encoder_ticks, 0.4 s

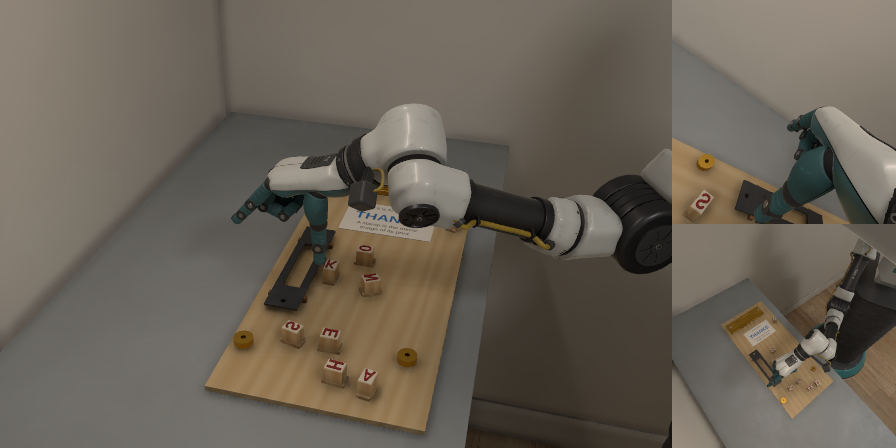R joints 33 4 80 -27 -65 34, 639 -343 138, 26 -19 -95, 79 -53 32, 72, tips 15 -12 123, 15 106 124, 6 44 75, -10 41 66, -21 39 59. Torso joints 369. Base. Camera 785 439 654, -23 -81 -53, -96 27 1
2429,2090,2958,1738,1308,2435,72,15,-12,123,15,106,124,6,44,75,-10,41,66,-21,39,59,369,0,0,2048

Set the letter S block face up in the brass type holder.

2455,2082,2973,1852,1190,2572,72,15,-12,123,16,106,124,6,43,75,-10,41,66,-21,39,59,369,0,0,2048
